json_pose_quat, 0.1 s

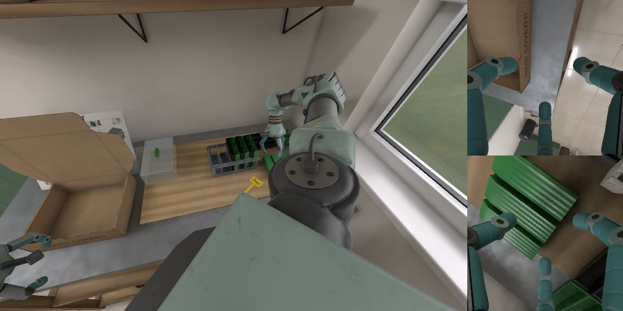R 212 -664 67, -27 27 -92, 66 -65 -38, 75, tips 0 -46 147, 39 22 147, -39 23 147. L 506 126 217, 29 -15 -95, -94 13 -31, 75, tips 0 46 147, 39 -23 147, -39 -23 147. Base. Head -57 48. Camera 67 -69 686, 36 -56 -74, -84 -55 0
{"right": {"position": [0.212, -0.664, 0.067], "rotation": [0.179, -0.905, -0.379, 0.077], "gripper": 0.075, "thumb": [0.000, -0.046, 0.147], "index": [0.039, 0.022, 0.147], "middle": [-0.039, 0.023, 0.147]}, "left": {"position": [0.506, 0.126, 0.217], "rotation": [0.063, -0.641, 0.750, -0.151], "gripper": 0.075, "thumb": [0.000, 0.046, 0.147], "index": [0.039, -0.023, 0.147], "middle": [-0.039, -0.023, 0.147]}, "base": [0.000, 0.000, 0.000], "head": [-0.994, 0.837]}

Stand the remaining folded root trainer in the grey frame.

{"right": {"position": [0.193, -0.647, 0.049], "rotation": [0.208, -0.899, -0.376, 0.091], "middle": [-0.040, 0.022, 0.147]}, "left": {"position": [0.506, 0.126, 0.216], "rotation": [0.062, -0.641, 0.750, -0.151], "thumb": [0.000, 0.045, 0.147]}, "head": [-0.993, 0.837]}
